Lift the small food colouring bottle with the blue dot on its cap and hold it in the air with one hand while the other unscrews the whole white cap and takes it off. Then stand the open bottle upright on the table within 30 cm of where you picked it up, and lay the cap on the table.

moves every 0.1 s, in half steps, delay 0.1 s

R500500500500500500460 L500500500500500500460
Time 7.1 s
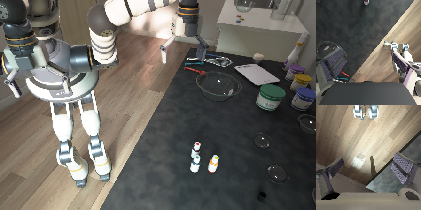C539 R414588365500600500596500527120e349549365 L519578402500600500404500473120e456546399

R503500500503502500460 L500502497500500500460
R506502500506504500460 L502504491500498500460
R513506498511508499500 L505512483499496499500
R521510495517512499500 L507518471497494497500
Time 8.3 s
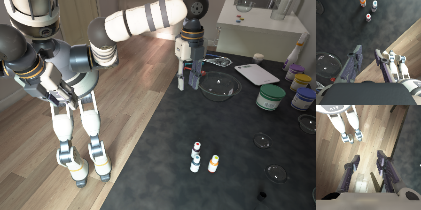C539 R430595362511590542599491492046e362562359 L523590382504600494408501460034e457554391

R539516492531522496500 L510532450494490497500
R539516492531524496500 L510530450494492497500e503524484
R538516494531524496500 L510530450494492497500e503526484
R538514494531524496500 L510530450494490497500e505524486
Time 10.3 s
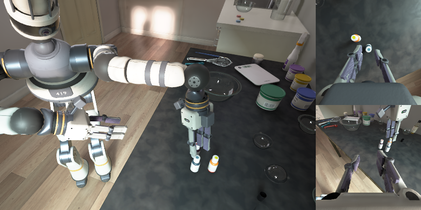C539 R469611353585541533538496408046e354594347 L531623345516597482424500435034e460576380

R507502498500508497500 L500508500e497500500
R503502500 Le500502500
hold
hold
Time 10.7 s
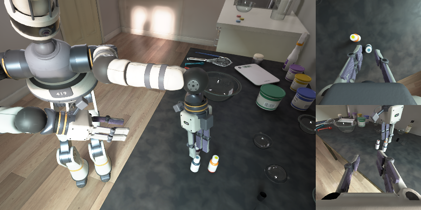C539 R470611353587540530535496406046e354594347 L531624345516597482424500435034e460576380

hold
L500504500
R500500500 L501510499
L503520497
L504526496
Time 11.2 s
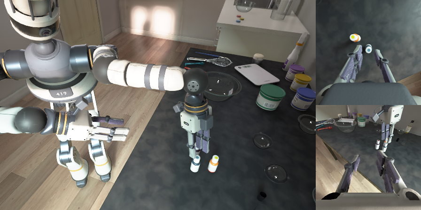C539 R470611353587540530535496406046e354593347 L531625345516597482424500435034e460577380

L503528497
L501526499
L501520499
L500512500
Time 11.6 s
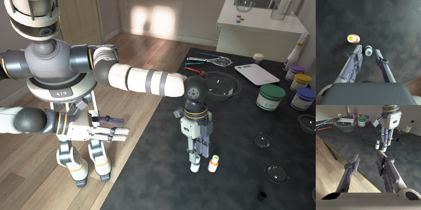C539 R470611353587540530535496406046e354593347 L532631344516597482424500435034e460579379

L500506500
hold
hold
L500500500499500499466
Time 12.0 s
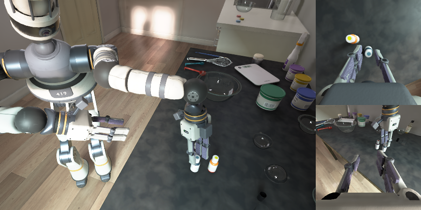C539 R470611353587540530535496406046e354593347 L532632344516597482424500435034e460579379

hold
hold
hold
L500500500
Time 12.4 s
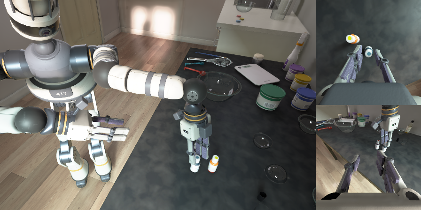C539 R470611353587540530535496406046e354593347 L532632344516597481424500435025e459579379

hold
hold
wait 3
Le503490503
Le503474508
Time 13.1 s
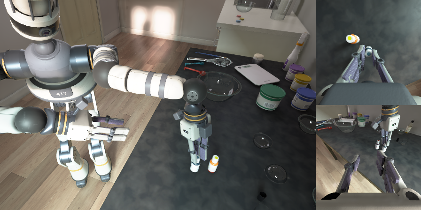C539 R470611353587540530535496406046e354593347 L532632344516597481424500435018e459579379

Le508458515
Le509454519
Le515454522
Le518456525
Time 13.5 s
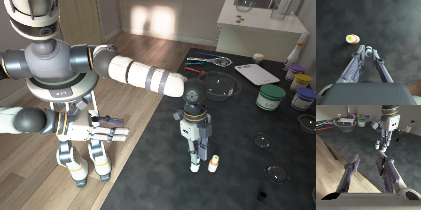C539 R470611353587540530535496406046e354593347 L532632344516597482424500435018e461570383

R503500500500504500500 L500496500e517466520
R507502498501508499500 L500488500
R514504496501514496500 L493472502
R522510493503520494500 L482460502
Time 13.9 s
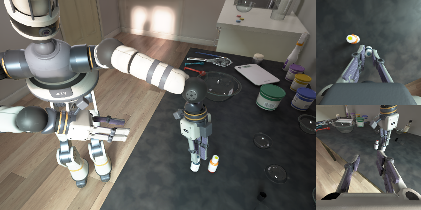C539 R471612352588539526530496405046e353592347 L531629344516597481424500435018e463565386

R529514491504528493500 L463452502
R536518490505534491500 L444452503501498501500
R543520491505536488500 L425454505
R546524491505536486500e571400553 L415458507501500501500
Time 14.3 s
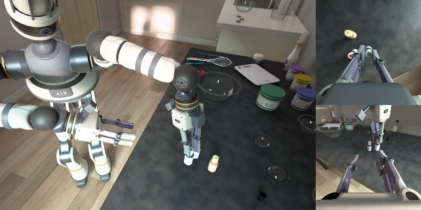C539 R479615351594533508509498400046e358583350 L521620345517597481425500434018e452558387

R546524488502534486500e587416565 L415462507
R542524481501532487500e588446566 L421468507
R535518483501526490500e568472553 L437476505
R524514489500518494500 L458484502
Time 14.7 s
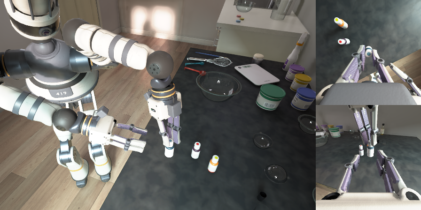C539 R487620349597524490489501401046e374572361 L506613346517597481425500434018e437553390

R514506494498512496500 L477490501
R504502498499506499500
R500500500
R500500500
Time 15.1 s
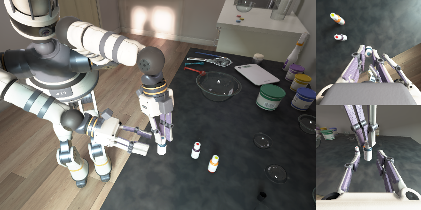C539 R489621348596522484484500401046e377571364 L503612346516597482425500434018e435553391

hold
hold
Re489514485
Re480526474
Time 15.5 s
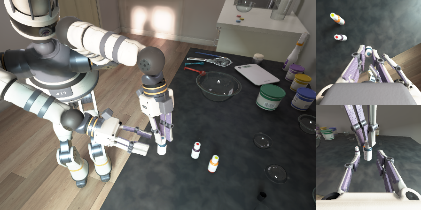C539 R489621348596522484484500401046e377572363 L503612346516597482424500434018e435553391

Re477536469 L499500499
Re482532475
R503500500e489528482
R508504500e501516496
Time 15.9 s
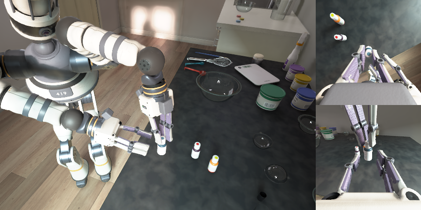C539 R489621348596523484484500401046e373578358 L502612346516597482424500434018e435553391

R518504498e514512505
R527514497e526520510
R535510494e532526513
R537514495
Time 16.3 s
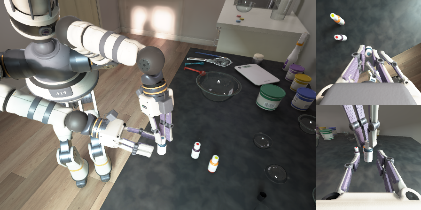C539 R494623347596522484484500401046e377582360 L503612346516597482425500434018e435552391

R535510497
R528506496
R522504496
R515502498
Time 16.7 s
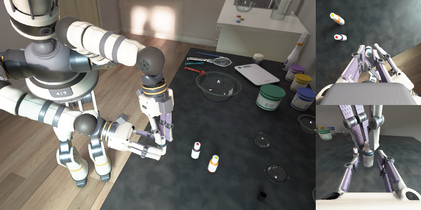C539 R500624346596522485484500401046e382587362 L503612346516597482425500434018e435552391

hold
R503500500
hold
hold
R500500500500500500460
